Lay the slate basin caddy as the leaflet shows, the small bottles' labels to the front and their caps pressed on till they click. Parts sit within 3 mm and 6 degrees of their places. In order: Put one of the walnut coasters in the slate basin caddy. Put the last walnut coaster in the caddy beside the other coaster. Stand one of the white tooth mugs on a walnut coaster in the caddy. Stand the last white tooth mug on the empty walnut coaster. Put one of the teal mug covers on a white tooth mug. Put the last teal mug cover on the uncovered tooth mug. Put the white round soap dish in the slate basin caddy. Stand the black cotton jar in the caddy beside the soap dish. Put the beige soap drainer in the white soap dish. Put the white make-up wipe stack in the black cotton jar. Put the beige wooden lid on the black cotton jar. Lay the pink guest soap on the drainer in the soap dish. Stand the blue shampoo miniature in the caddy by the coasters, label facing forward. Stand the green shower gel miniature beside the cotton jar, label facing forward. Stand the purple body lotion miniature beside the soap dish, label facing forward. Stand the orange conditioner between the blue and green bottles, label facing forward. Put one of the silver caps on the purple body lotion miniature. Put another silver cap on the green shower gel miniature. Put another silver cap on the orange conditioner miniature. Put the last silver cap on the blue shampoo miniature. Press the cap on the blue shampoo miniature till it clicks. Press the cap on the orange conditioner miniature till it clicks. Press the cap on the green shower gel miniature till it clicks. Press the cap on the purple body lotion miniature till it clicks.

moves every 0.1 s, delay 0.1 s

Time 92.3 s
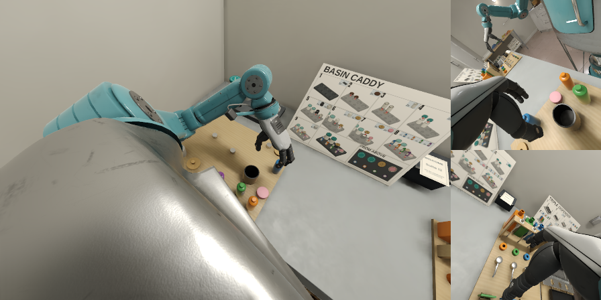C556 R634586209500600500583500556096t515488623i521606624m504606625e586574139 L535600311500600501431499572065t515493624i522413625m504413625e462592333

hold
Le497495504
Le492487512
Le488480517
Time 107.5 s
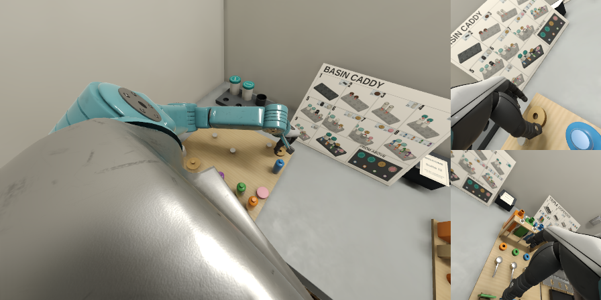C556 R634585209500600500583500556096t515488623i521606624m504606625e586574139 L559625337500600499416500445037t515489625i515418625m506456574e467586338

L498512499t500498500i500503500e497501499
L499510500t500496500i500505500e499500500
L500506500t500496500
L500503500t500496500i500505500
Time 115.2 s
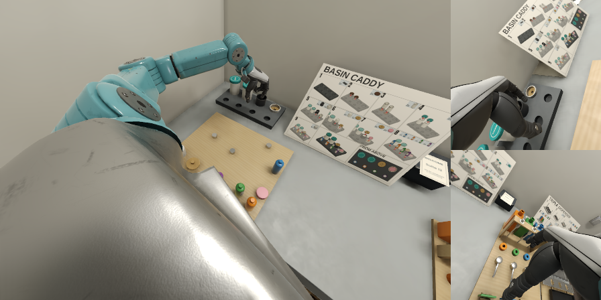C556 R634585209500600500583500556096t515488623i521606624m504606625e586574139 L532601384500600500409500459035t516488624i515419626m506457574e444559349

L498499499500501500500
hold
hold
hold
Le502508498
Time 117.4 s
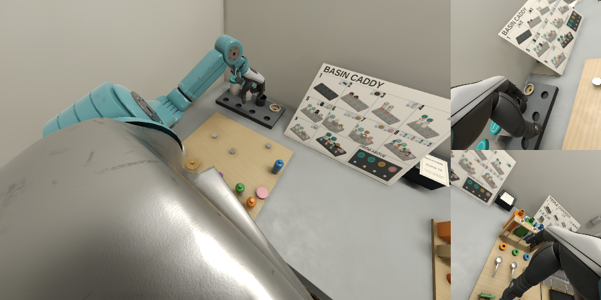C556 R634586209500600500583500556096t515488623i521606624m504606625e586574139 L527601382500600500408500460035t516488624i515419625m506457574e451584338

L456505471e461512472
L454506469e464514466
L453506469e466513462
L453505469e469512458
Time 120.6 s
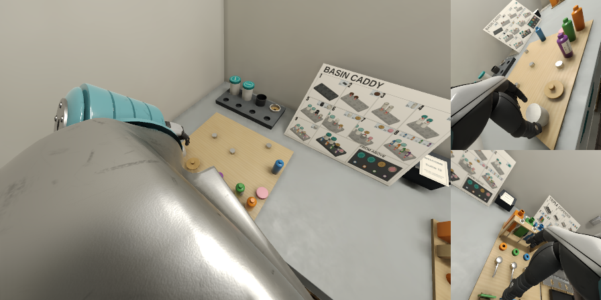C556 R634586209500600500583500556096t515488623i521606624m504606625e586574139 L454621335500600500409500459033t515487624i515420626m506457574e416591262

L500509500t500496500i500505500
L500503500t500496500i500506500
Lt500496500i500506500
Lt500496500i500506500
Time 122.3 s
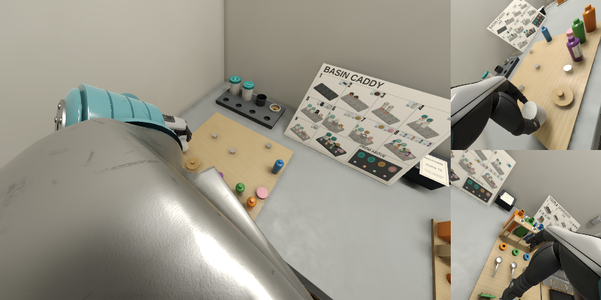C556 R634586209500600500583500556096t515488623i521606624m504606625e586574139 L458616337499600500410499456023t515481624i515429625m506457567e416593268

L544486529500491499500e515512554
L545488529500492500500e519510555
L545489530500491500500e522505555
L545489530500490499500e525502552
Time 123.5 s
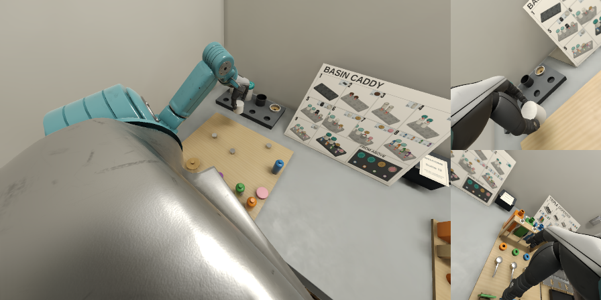C556 R634586209500600500583500556096t515488623i521606624m504606625e586574139 L515600374499600499438499422023t515481624i515429625m506457567e450592329

L544491528500490499500
L541492525501491499500
L532494519501494499500
L522496512500496499500
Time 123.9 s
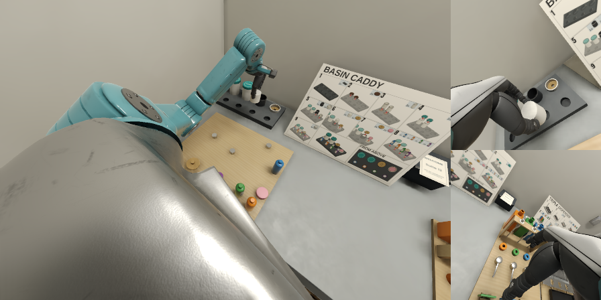C556 R634586209500600500583500556096t515488623i521606624m504606625e586574139 L535595388499600500452499412023t515481624i515429625m506457567e469586338

L512498505
hold
hold
L500501500
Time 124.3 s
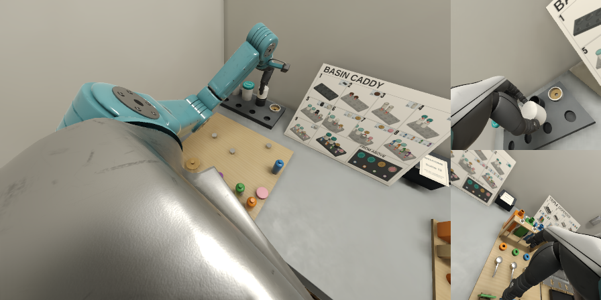C556 R634586209500600500583500556096t515488623i521606624m504606625e586574139 L541594391500600500456500410023t515481624i515429625m506457567e476583339

L500501501
L502503506500502500500
L504504513500505500500
L506507523501509500500
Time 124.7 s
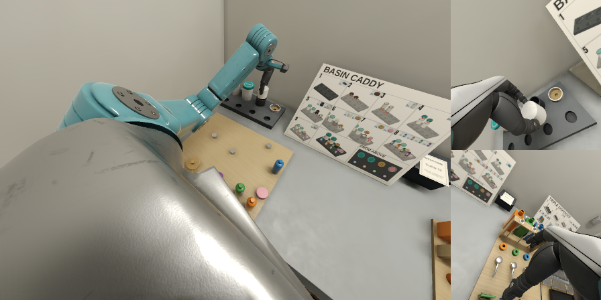C556 R634586209500600500583500556096t515488623i521606624m504606625e586574139 L541595392500600500454500411023t515481624i515429625m506457567e476583339

L508511531501512499500t499494499i501506499m500499499
L509514533500514499500
L509515531500515500500
L507516525501514500500
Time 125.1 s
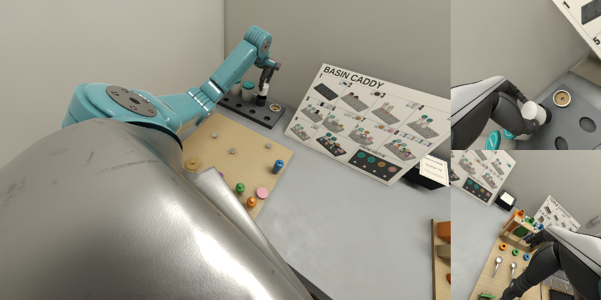C556 R634586209500600500583500556096t515488623i521606624m504606625e586574139 L545600405500600499439500421023t514480624i515429625m506456566e478579342

L505517519501513500500
L503517511501508500500
L502514505
L501509501
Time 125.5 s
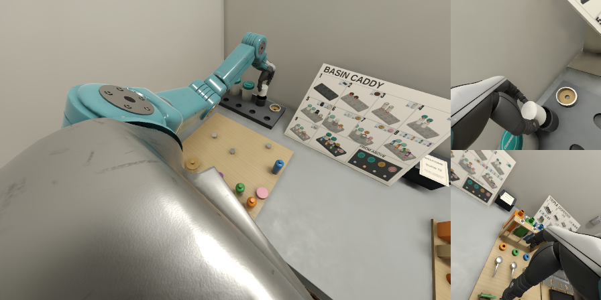C556 R634586209500600500583500556096t515488623i521606624m504606625e586574139 L547607412500600500428500431023t514480624i515429625m506456566e482574344

hold
hold
hold
L501501500
L501503500500500499500
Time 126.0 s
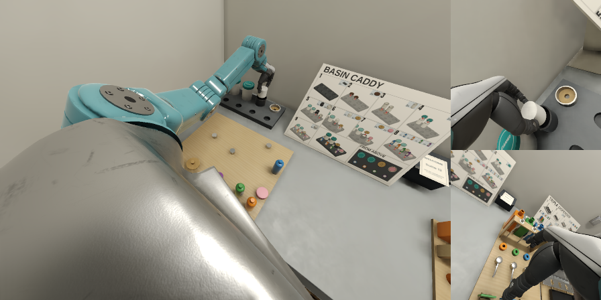C556 R634586209500600500583500556096t515488623i521606624m504606625e586574139 L547608412500600501428500431023t514480624i515429625m506456566e482575344

L502504499
L501505499
L500506500t501495500
L500506500
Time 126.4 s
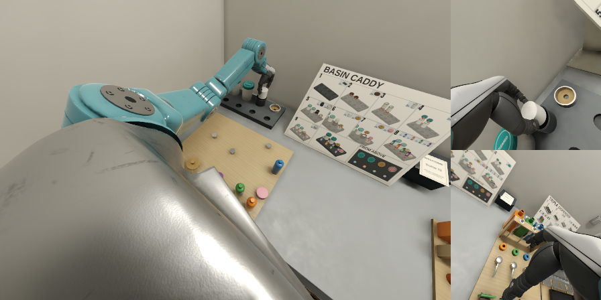C556 R634586209500600500583500556096t515488623i521606624m504606625e586574139 L548610412501600501428501431023t514480624i515429625m506456566e482575343

L500506500
L500506500
L500506500
L500505500
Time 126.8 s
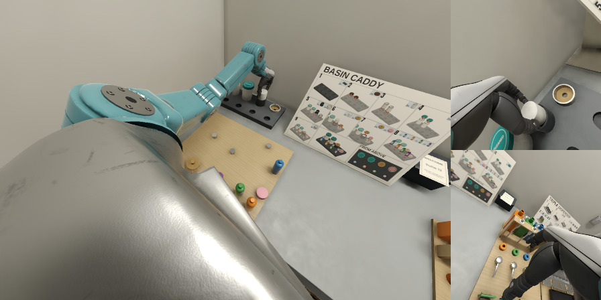C556 R634586209500600500583500556096t515488623i521606624m504606625e586574139 L547612412501600501428501431023t515481625i515429625m506456566e482576343

L500505500
L500506500
L500506500
L500505500
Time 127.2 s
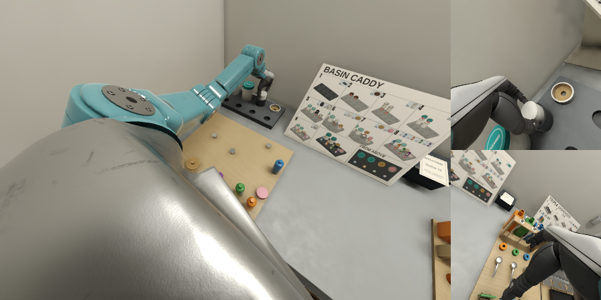C556 R634586209500600500583500556096t515488623i521606624m504606625e586574139 L547615412501600501428501431023t515481625i515429625m506456566e483577342

L500504500
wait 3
Lt500497500i500503500
Lt499500500i500501500
Lt500501500i500499500
Lt500502500i500498500
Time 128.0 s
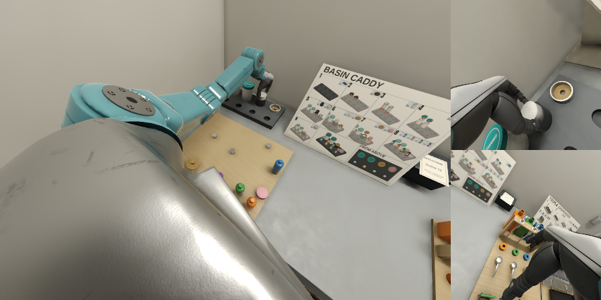C556 R634586209500600500583500556096t515488623i521606624m504606625e586574139 L547616412501600501428501431024t515481625i515429626m506456566e483577342

Lt500502500i500497500
Lt500503500i500497500
Lt500505500i500494500m500501503
Lt501503500m500501505
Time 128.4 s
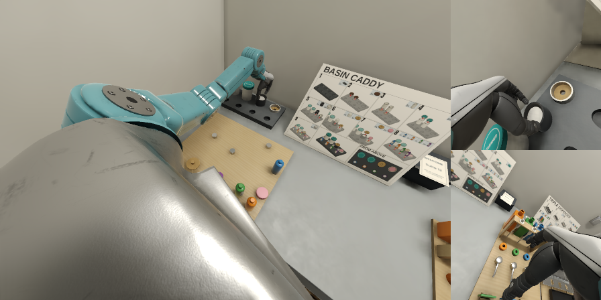C556 R634586209500600500583500556096t515488623i521606624m504606625e586574139 L547616412501600501428501431029t514484625i515425626m506456566e483577342

Lm500500506
Lm500500505
hold
Lm500500502
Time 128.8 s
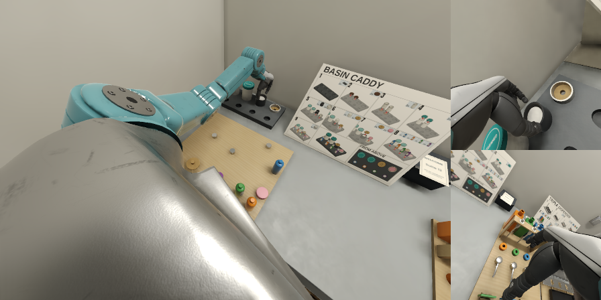C556 R634586209500600500583500556096t515488623i521606624m504606625e586574139 L547616412501600501428501431033t515486625i515421626m506457573e483577342

L500499500
hold
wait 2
L500498500
L500495500
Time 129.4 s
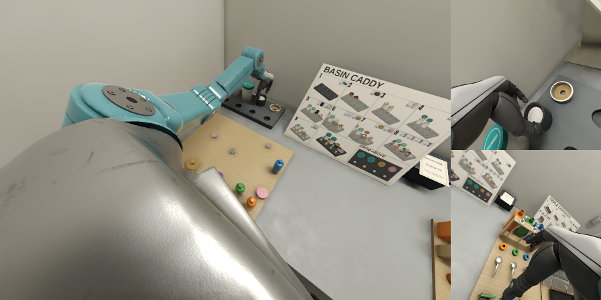C556 R634586209500600500583500556096t515488623i521606624m504606625e586574139 L547616412501600501428501431033t515487625i515421626m506456574e483577342

L500493500
L500493500
L500494500
hold
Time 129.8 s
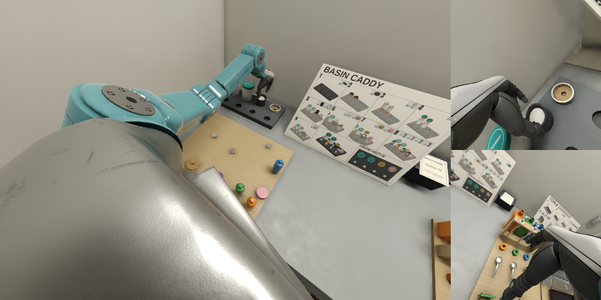C556 R634586209500600500583500556096t515488623i521606624m504606625e586574139 L547614412501600501428501431033t515487625i515421626m506456574e482577343

hold
hold
Lt504497500i500496500m500500501
Lt528484498i502478497m499501515
Lt549461486i505459489m498472546
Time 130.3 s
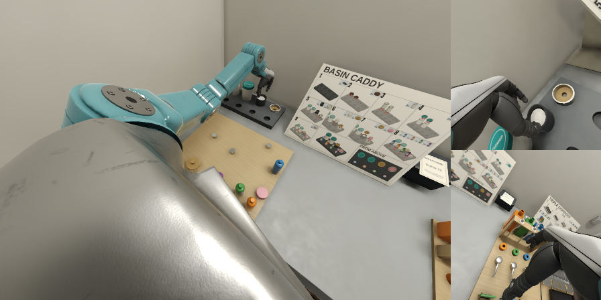C556 R634586209500600500583500556096t515488623i521606624m504606625e586574139 L547613412501600501428501431033t516486625i515420626m506456574e482576343

Lt550440469i508450479m497419545
Lt523431456i508462480m499397516
Lt495443460i508474481m500420487
Lm501464481
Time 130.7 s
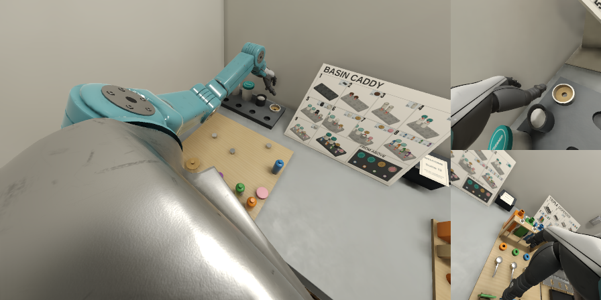C556 R634586209500600500583500556096t515488623i521606624m504606625e586574139 L547613412501600501428501431037t574431599i522370609m503388626e482576343

Lt494489491i502496496m500486490
Lt496505505i496518514m499510504
Lt493521512i491551525m499557506
Lt480535512i492579522m501587475
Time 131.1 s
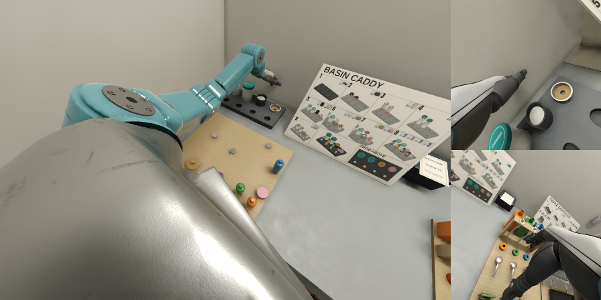C556 R634586210500600500583499556096t515488623i521606624m504606625e586574140 L547613412500600500428500431020t562400577i525365605m504366618e482577343

Lt469544502i496571508m503576454
Lt471538494i500541499m502537453
Lt480525495i500513498m501508476
Li500504499m500501492
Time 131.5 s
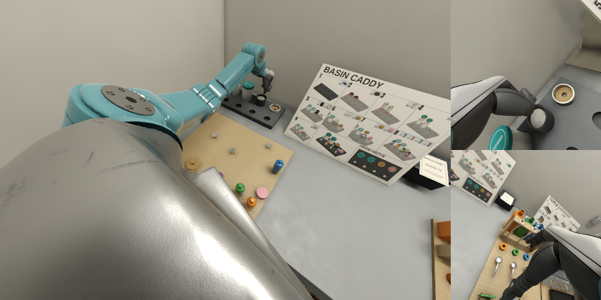C556 R634586209500600500583500556096t515488623i521606624m504606625e586574139 L548613412501600501428501431000t533443586i517448626m506455582e483576343

Lt495503497
L498504501t497502497
L495511501t499501498i500502499
L493514501500500501500t499501498
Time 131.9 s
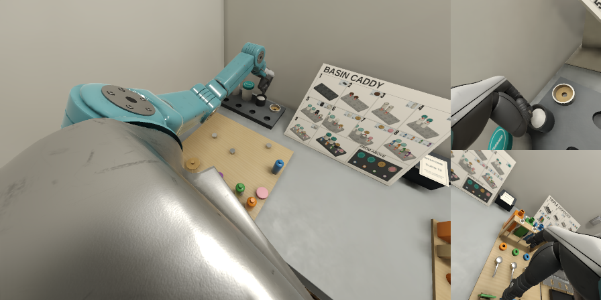C556 R634586209500600500583500556096t515488623i521606624m504606625e586574139 L547613412501600501428501431000t522455582i517451625m506456575e482576343

L494513501
L496510500i500501500
L498508500i500502500
L500505500i500501500
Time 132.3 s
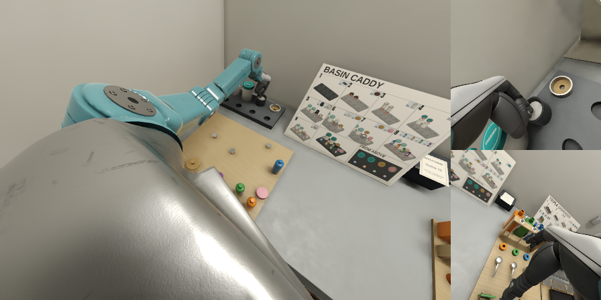C556 R634586209500600500583500556096t515488623i521606624m504606625e586574139 L545619412500600501428500431000t522456580i517452624m506456575e481578342

hold
Li500499500
L501502500i500498501
hold
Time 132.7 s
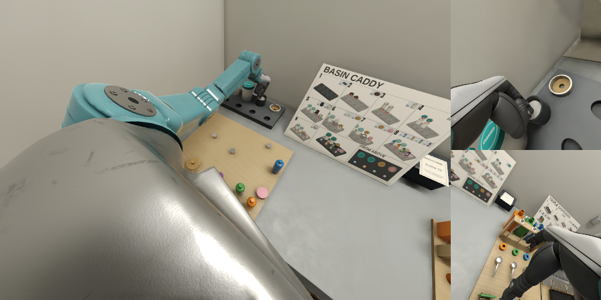C556 R634586209500600500583500556096t515488623i521606624m504606625e586574139 L545619413500600501428501431000t522456580i517454624m506456575e481578342

hold
L502502499i499497501
Li499496501
L502502500
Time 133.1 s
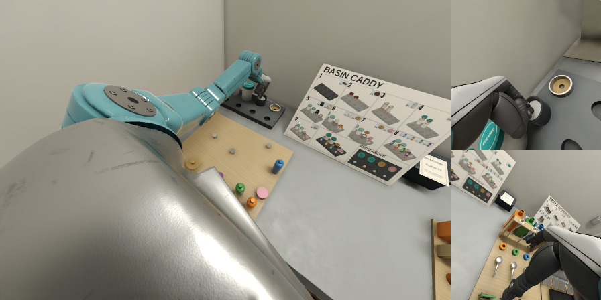C556 R634586209500600500583500556096t515488623i521606624m504606625e586574139 L545619413500600501428501431000t521456580i518454624m506456575e481578342

L501502500i499496501
L501498500
L500491499
L500484500
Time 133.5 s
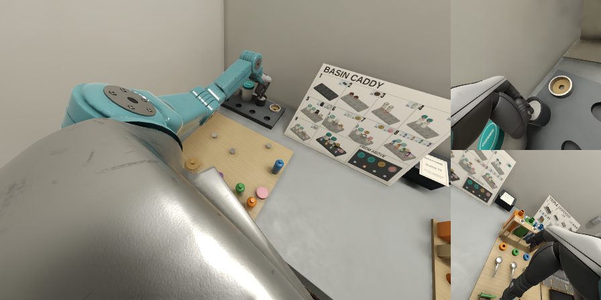C556 R634586210500600500583500556096t515488623i521606624m504606625e586574139 L546619412500600500428500431000t521456580i517453624m506456575e482578342

L500482500i500498501
L500487500
L500494500i500499500
L500499500499500500500
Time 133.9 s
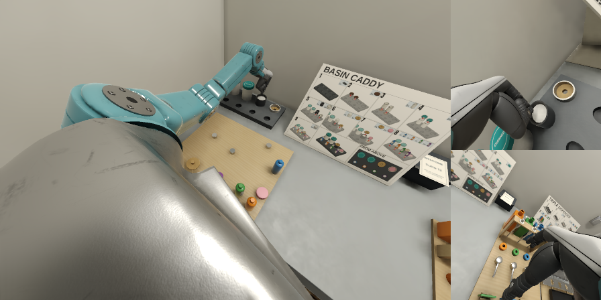C556 R634586209500600500583500556096t515488623i521606624m504606625e586574139 L546613412500600501428500431000t521456580i517452625m506456575e481577343

hold
Li500501500
L500495499i500502500
L500486498i500501500
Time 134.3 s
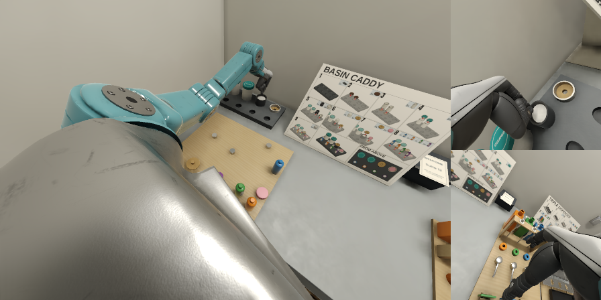C556 R634586209500600500583500556096t515488623i521606624m504606625e586574139 L546613412500600500428500431000t521456580i517452624m506456575e481576343

L498482496500504500500i500499500
L497486493500511500500
L495491489500517500500
L494493485500519500500i500498501
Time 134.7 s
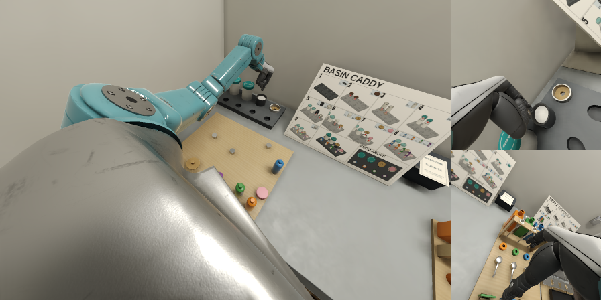C556 R634586209500600500583500556096t515488623i521606624m504606625e586574139 L545607411500600500423500436000t521456580i518454624m506456575e480575344

L493494481500520500500i500498501
L491494479500520500500
L490495476499520500500
L489495472499519500500
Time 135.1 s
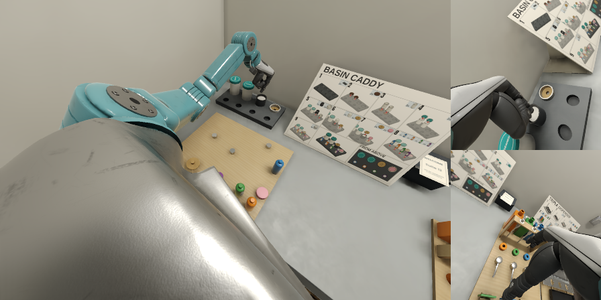C556 R634586209500600500583500556096t515488623i521606624m504606625e586574139 L541604402500600501407500464000t521456580i518453624m506456575e474576344

L488496468499519500500
L486496465500519500500
L486497465500520500500
L487498468499519500500
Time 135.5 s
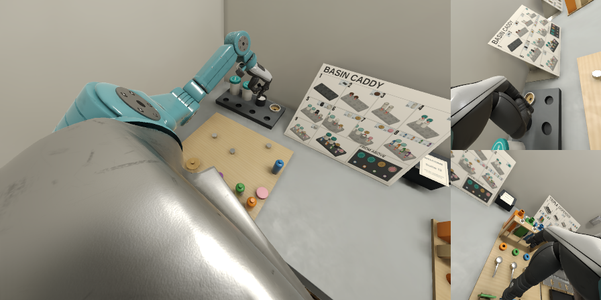C556 R634586209500600500583500556096t515488623i521606624m504606625e586574139 L537602390500600501401500488000t521456580i518453624m506456575e466579343

L489498472499519501500
L490498474499519501500
L490499475499520500500
L489498475499520500500
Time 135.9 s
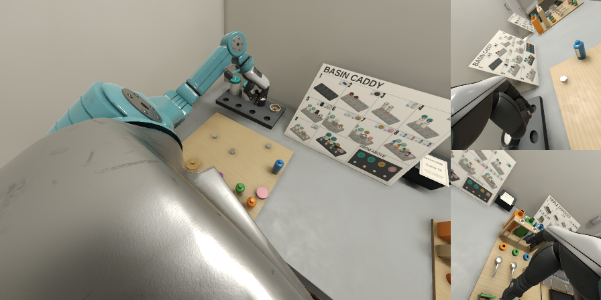C556 R634586209500600500583500556096t515488623i521606624m504606625e586574139 L531601376500600501402500520000t521456580i518453624m506456575e460581342

L490499477499517500500
L493499482499514500500e499503498
L496500488499509501500
L499499494500504501500
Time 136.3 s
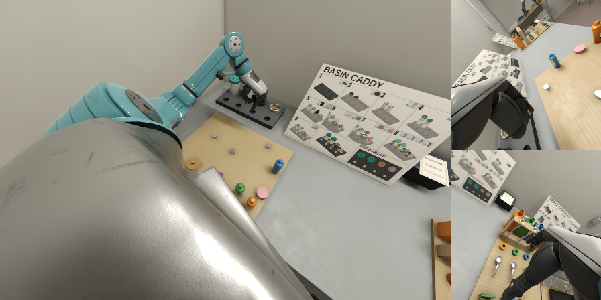C556 R634586209500600500583500556096t515488623i521606624m504606625e586574139 L528601367500600500410500543000t521456580i518453624m506456575e457582341

L500500499500501500500
hold
hold
L500500500t499499502i499497501
